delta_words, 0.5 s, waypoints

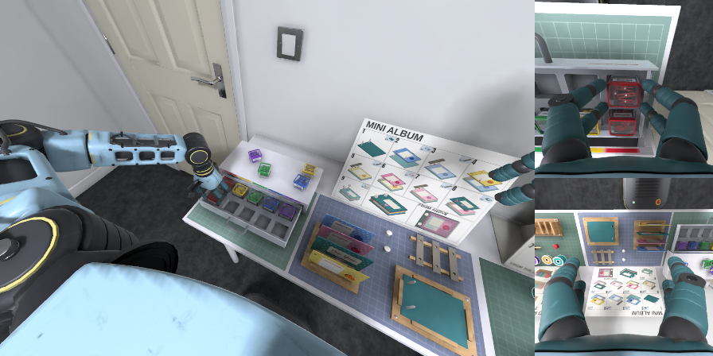R 334 172 96, 0 100 0, -89 0 45, 112, tips 19 -66 131, 19 66 131, -19 66 131, -19 -66 131. L -189 564 364, 0 100 0, -89 0 45, 45, tips 19 31 130, 19 -31 131, -19 -30 131, -19 31 131. Base. Head 27 52. Camera 1403, 0 79 61, 100 0 0

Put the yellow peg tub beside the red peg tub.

R right 0 tipaway 0i500500500m500500500r500500500 L right 54 up 83 away 12 ccw 1 open 4t500502500i500498500m500497500r500502500 B500500500
